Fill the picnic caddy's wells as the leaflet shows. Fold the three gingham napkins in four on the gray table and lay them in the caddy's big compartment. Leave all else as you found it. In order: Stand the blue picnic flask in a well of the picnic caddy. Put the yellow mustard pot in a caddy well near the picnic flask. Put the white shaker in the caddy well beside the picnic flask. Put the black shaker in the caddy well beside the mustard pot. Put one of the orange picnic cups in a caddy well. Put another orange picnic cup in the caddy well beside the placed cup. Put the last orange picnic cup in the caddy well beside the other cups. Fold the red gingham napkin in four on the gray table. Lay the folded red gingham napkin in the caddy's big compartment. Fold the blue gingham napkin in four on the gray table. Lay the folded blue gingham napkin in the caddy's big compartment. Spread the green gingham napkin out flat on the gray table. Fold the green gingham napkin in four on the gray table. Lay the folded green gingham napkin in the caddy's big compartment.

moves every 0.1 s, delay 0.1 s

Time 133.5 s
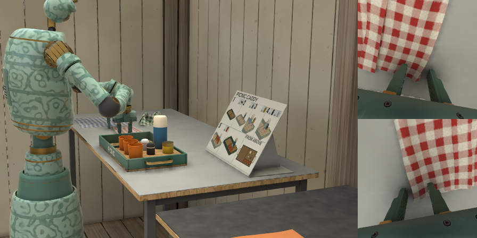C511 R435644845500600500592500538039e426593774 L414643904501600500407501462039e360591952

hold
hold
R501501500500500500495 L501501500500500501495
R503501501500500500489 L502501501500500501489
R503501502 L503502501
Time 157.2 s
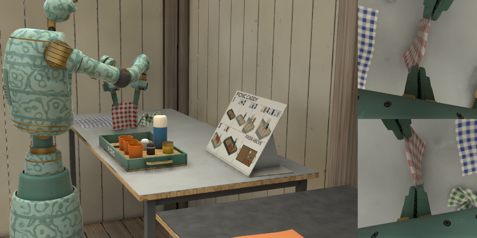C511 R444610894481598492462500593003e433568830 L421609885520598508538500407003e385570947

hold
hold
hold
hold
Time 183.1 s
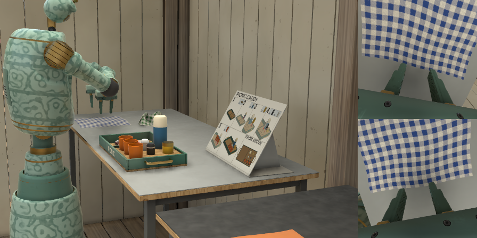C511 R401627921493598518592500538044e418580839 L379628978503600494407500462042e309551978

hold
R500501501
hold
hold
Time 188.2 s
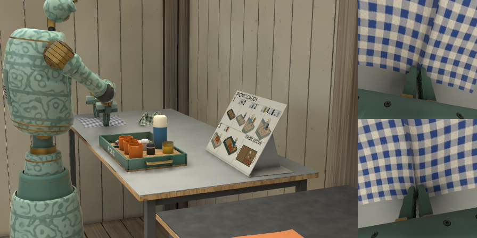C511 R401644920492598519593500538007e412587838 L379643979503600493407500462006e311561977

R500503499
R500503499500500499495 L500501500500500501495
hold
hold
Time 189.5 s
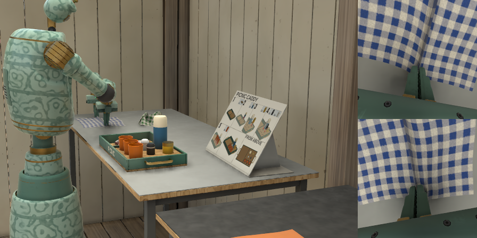C511 R401642920492598519593500538002e413586838 L379642979502600493407500462002e311559977

R501473499 L500473500
R502470499 L500471500
R502468499 L501469499
R502468498 L503467499
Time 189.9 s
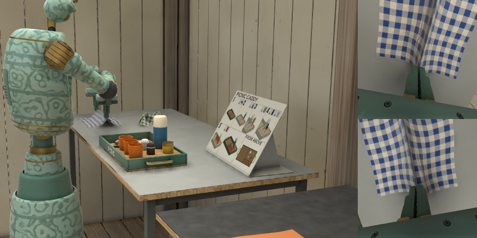C511 R402631921493598520593499538002e417583839 L379631979503600493407500462002e309553978

R503469497 L504468498
R504472497 L505471498500500500500
R507475494 L507475494
R511478490 L510477491
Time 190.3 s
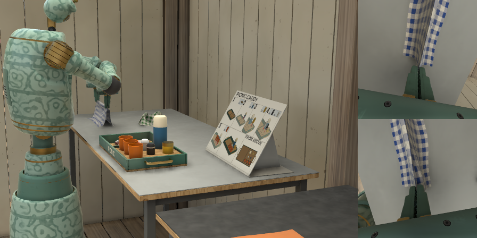C511 R403618920493598520593499538002e421577839 L381617978503600493407500462002e308548979

R516480485 L515479485
R519482480 L519482481
R520486478 L521487478
R521492477e515499480 L521491477
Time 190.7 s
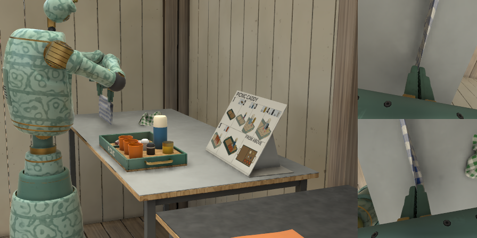C511 R410609914493598520593499538002e428573835 L387608972503600493407500462002e313552979

R522496475e513502477 L521495475
R522499473e513503474 L522499473
R523500470e514502471 L523500471
R525500468e514502469 L525500468
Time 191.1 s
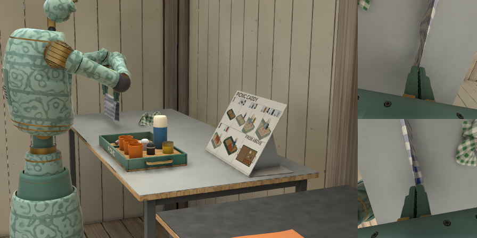C511 R419607904493598520593499538002e434573825 L396606962503600493407500462002e324560979

R527500466e512502467 L526499466
R527500465e510501466 L526499465
R526500464e509501465 L526500465
R526500465e507500467 L525500466
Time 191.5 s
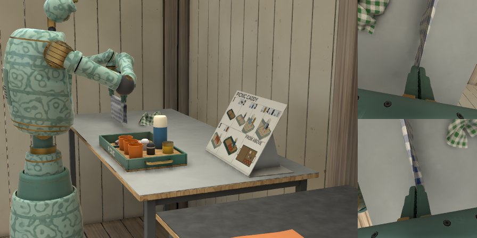C511 R432607888492598520593500538002e440574806 L409606946503600494407500462002e344567975

R525500467e505500469 L524500467
R523499469 L523500469
R520500472 L520500473
R518500476 L517499476
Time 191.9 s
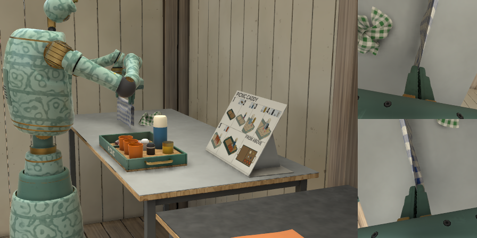C511 R441607876492598520593500538002e442574796 L418606934502600493407500462002e355569970

R515501479 L515500479
R514501481 L514502481e519506487
R513502482 L513503483e516507487
R513504482 L512505483
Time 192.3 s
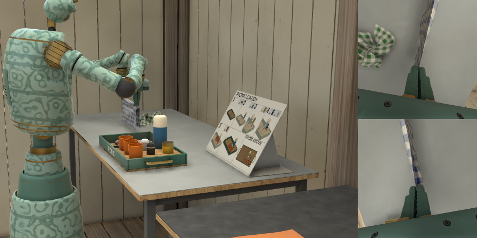C511 R448607866492598520593500538002e442574787 L426606925503600493407500462002e365570965

R511505484 L511504485
R509505487 L509504487
R507503491 L506503491
R504502494 L504503495
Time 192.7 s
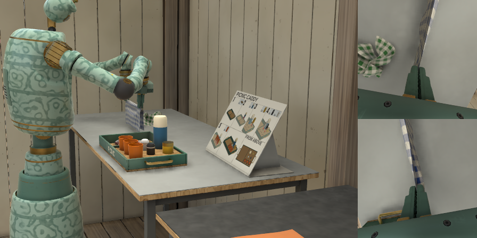C511 R453609860492598519593500538002e441575782 L431608918503600493407500462002e370572960

R501501497 L501501497
hold
hold
hold
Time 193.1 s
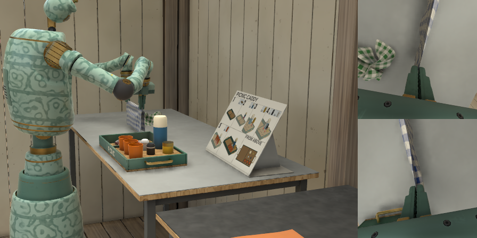C511 R455610858492598519593500538002e441575780 L432609916503600493407500462002e372573959

hold
hold
hold
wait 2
R498502499e497505500 L497502499
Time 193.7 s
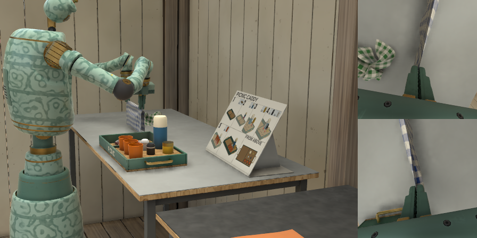C511 R455610858492598519593500538002e441575780 L432609917503600493407500462002e372573959

R495504497 L494504498501500499500
R490508496500500498500 L490508496501500498500
R487511494501501497500 L487511495501500498500
R485513493501501497500 L485513494501500497500
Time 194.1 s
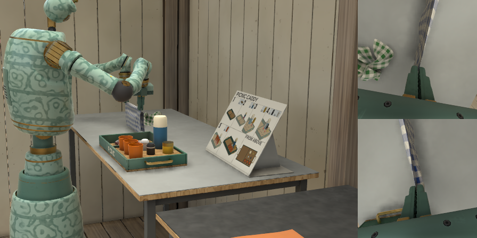C511 R452612857493598520593499538002e439577779 L430611916504600494407502462002e370574959

R484514493501501497500 L484514494502499497500
R483515493502501496500 L483515494502499496500e484516500
R483516493502501495500 L482516493502500495500
R481518493502501494500 L481518493503500493500
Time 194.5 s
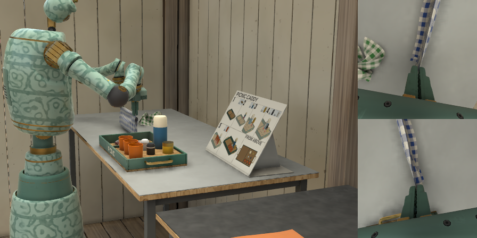C511 R446618855499598522593493536002e435583774 L423617913509599496408507462002e364580960

R480519492503502492500 L480519493503500492500
R480520492503502492500 L480519492503499492500
R481519492503502492500e477518485 L480519492503499493500
R482518492503502492500e476517486 L481519493504499493500
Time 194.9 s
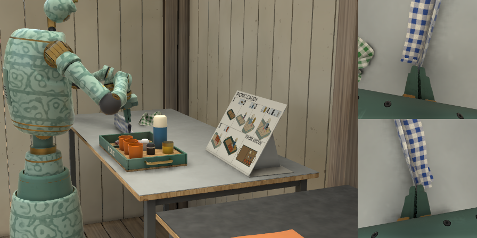C511 R438626851510596526592482533002e427590767 L415625910520598500410519462002e354587959

R482517492503502492500 L482518493504500492500
R482517493503501492500 L482516493503500492500
R483516493503501493500 L483515494503499492500
R486513494502501494500 L485514494503499494500
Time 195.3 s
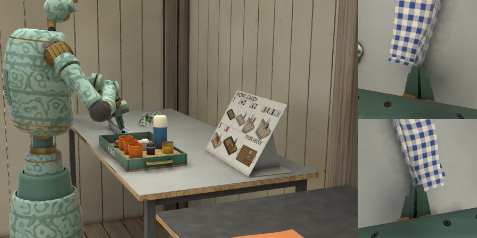C511 R430634848521593530590470530002e417596761 L407633906531595505413531462002e344593958

R488511495501501496500 L488511495502500496500
R491509496501501498500 L491508497
R494506498 L494506498
R496504498 L495504498
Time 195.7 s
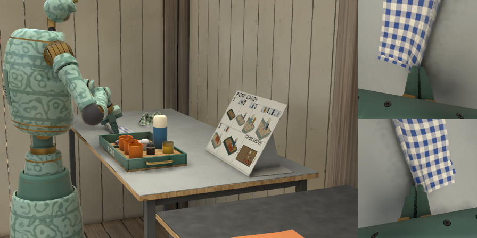C511 R425639846527591532589463528002e411598757 L402638904537593508415537463002e337596957

R497503498 L496503499
hold
hold
hold
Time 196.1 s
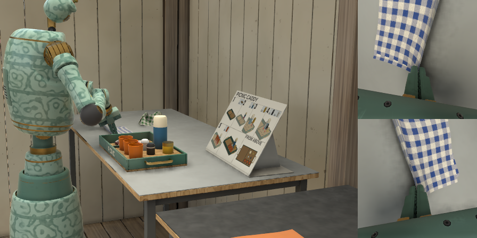C511 R423640845527591532589463528002e410598756 L400640904537593508415537463002e336596956

hold
R498499499499500500500 L498499500
R496499498499500501526 L496499499500500501526
R495499498499500502500 L495499498499500502500
R494498498499499503514 L495498497499500503526
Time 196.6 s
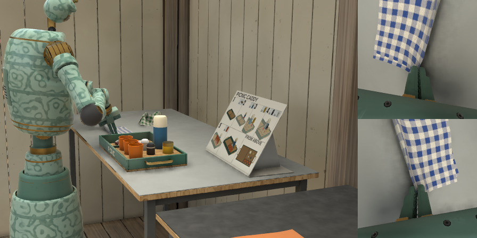C511 R423640845527591532589464528019e410599756 L400639904536593508415537463007e336596956

R492497497498499505500 L492497497498500505500
R489497495497498508500 L489496495497501508500
R488495495496498509500 L488494495496501510500
R489492496496498510500 L489492496496501510500
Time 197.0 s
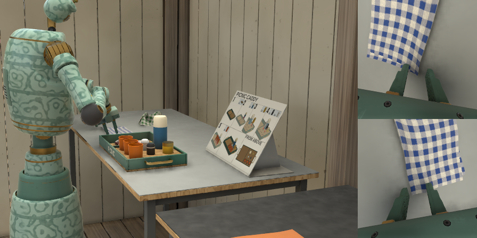C511 R419639844519594529591472531033e411598756 L396638902529596505412529462033e337596957

R493487498496497510500 L493488497496500510500
R497483499496497510503 L497483499496500511503
R499478500496498510500 L500478500496501511500
R500475500496498510500 L501475500496501510500
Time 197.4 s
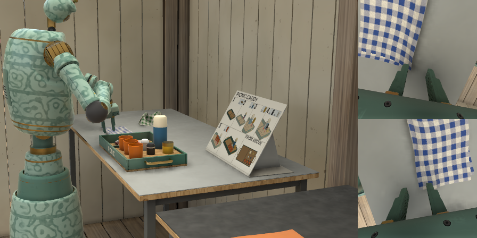C511 R416634842505597524593487535036e417595759 L393633901515599499409513461036e342593958

R500478500497498508500 L500478500497501507500e518486506
R500484500498499505500 L500484500498500505500e512490504
R500491499 L500491500499500503500e507494502
R500497500499500501500
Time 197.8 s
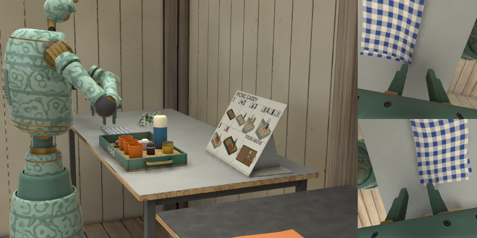C511 R416625842493598520593499538036e425590762 L394625901504600494407501462036e350587961

hold
hold
hold
hold
R501499501500498500500 L500500499500498500500
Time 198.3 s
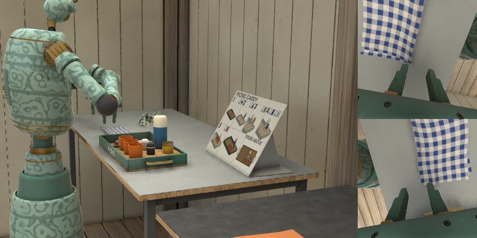C511 R416624842492598519593500538036e426589763 L394624901503600494407500462036e351587961

R503500503500496500500 L500500499500497500500
R506500505500494500500 L501500498499494500500
R509500507500492500503 L501500497499491500503
R511500509500489500500 L502500496499488499500
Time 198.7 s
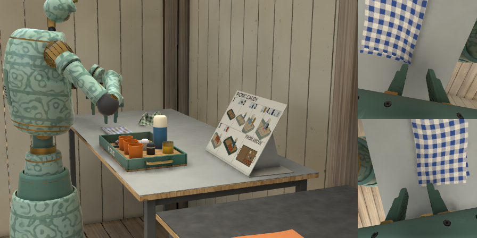C511 R418624844491598518590500544038e427589764 L394624900503600493410500456037e351587961

R512500510500486500500e504502513 L502500495499486499500
R514500512500484500500e504502515 L503500494499485499500
R515500513501483500504e505501517 L503500493499484499505
R515500514501482499500e507500518 L503501493499482499500
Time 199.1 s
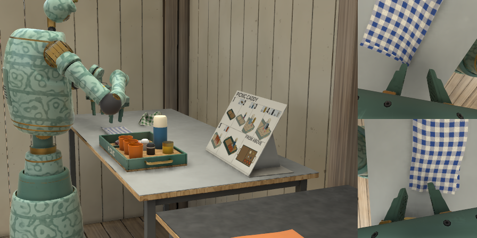C511 R424625849486598516578501562043e429589769 L395624898506600493421500438044e352587960

R515500514500482499500e507499520 L504501493499481499500
R514500514500482500500e506499521 L504500493499482499500
R513499514500482500503 L504501493499482499500
R512500513500483499500 L504501492499483499500
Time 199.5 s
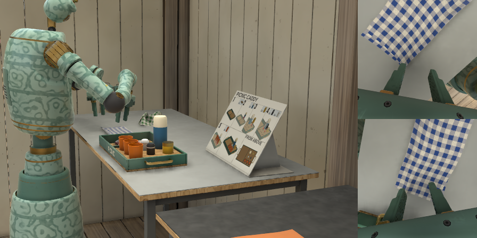C511 R430625855483598512559501581046e431589778 L397625895510599493441500419044e354588958

R510500512500484499500 L504501493499484498503
R507501511500485500500 L504501492499485499500e505505492
R505501511500486500500 L504501492500485499500
R504501512501485499500 L505502491500485499500
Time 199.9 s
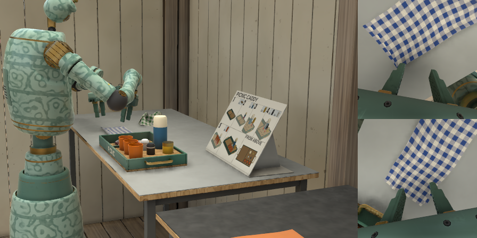C511 R434625860480598507538501593046e433588786 L399625892513599494462500407047e357590956

R503502513501485499500 L506503490500485498500
R502503515500485500500 L507503488500485498500
R501504515500484500500e497503523 L508504488500484498500
R500505516500484499500 L508505487499484499500
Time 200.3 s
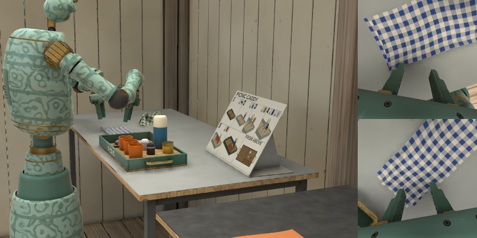C511 R435627866479598503516500599046e434588794 L402627887516599498484500401047e361591952

R500506517500484499500 L508505486499484499500
R500505517500484500500 L508505486500484498500e511506483
R499506516500485500500 L509505487501485498500e510506483
R499506516501486499500 L508505487500486499500
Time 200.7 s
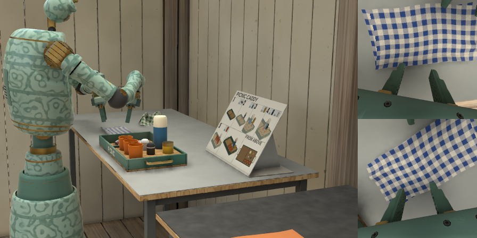C511 R436629873479598498492501600046e432588804 L406629882518598502508500400047e366593946

R499505515501487499500 L508504487500486499500
R499505514500487500500 L507504488500487498500
R500505513500489500500 L507504489500489498500
R499504511500491499500 L506503491500491499500
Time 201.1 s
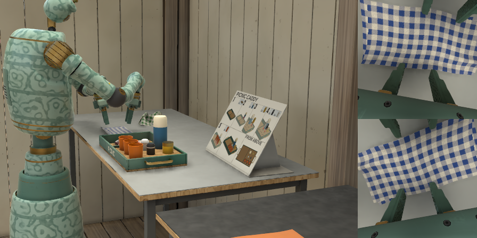C511 R435632880479598494472500596046e429588813 L409631877519598506528500404047e371594939

R499503509501492499500 L504503493500493500500
R499502506501495500500 L503502495500495500500
R499501504500497500500 L502501497500497499500
L501500498
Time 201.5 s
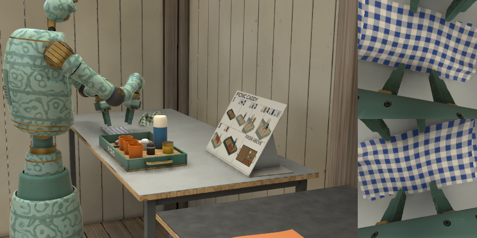C511 R435633883480598492463500593046e427588818 L411633874519598508537500407047e373595935

R500500500
hold
hold
R499503499 L500503501
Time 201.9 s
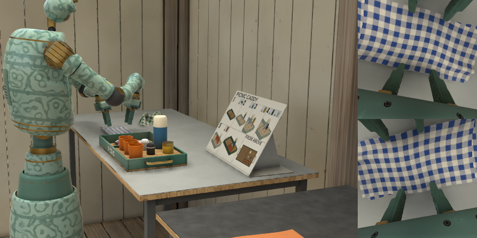C511 R435633883481598492462500593046e427588819 L411633874520598508538500407047e373595935

R498507499 L500506501
R498511498 L501510502
R497513498 L502513502
R498514498e491510499 L502514502
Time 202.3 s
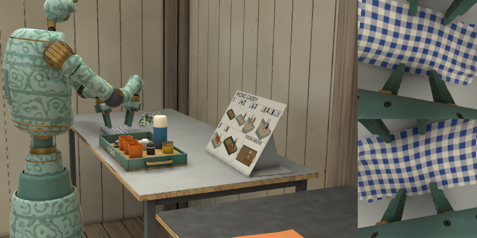C511 R434637883481598492462500593046e425590818 L412636874519598508538500407047e372596935

R498512499 L501512501
R498510499 L500509501
R500507499 L500507500
R500505499 L500505500
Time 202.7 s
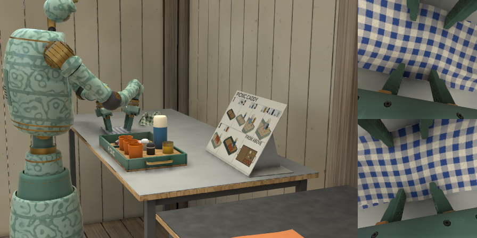C511 R434642882481598492462500593046e422593818 L413641875519598508538500407047e369598934

R500505500 L500504500500500500497
L499504500500500500496
R499502500
L499501500500500500503
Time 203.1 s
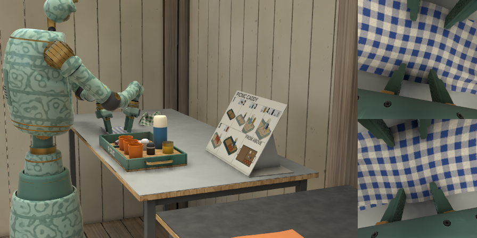C511 R434644882481598492462500593046e422593818 L413643875520598508537500407043e368599934

hold
R500501500
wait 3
R500501500500500500492 L500501500500500500493
hold
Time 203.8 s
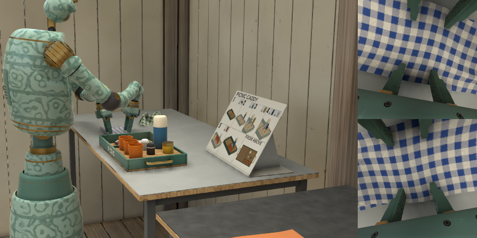C511 R434644882481598492462500593046e422593818 L412643875520598507538500407046e368599934

hold
hold
R500501499500500500495 L500501500501500500494
hold
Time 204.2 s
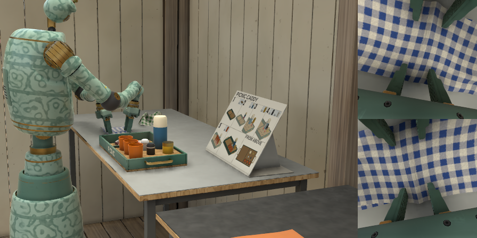C511 R434644882481598492462500593039e422593818 L412643875520598507538500407039e368599934

hold
hold
R499501500500500500493 L500500500500500500494
hold
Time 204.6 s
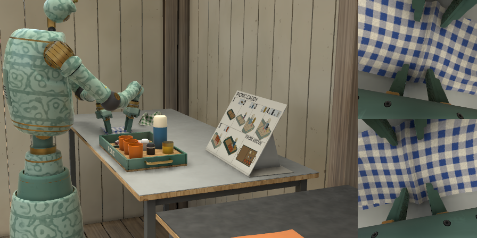C511 R434644882481598492462500593027e422593818 L412643875520598508537500407027e368599934

hold
hold
R500501499500500500494 L500500500500499500494
hold
hold
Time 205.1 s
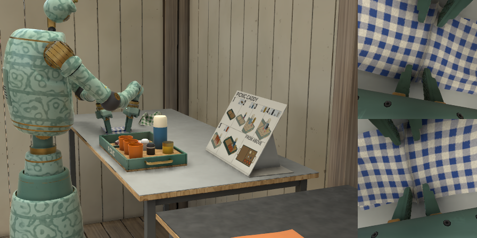C511 R434644882481598492462500593021e422594818 L413643875520598508538500408021e368599934

hold
R500501500500500500494 L500500500500501500494
hold
hold
hold
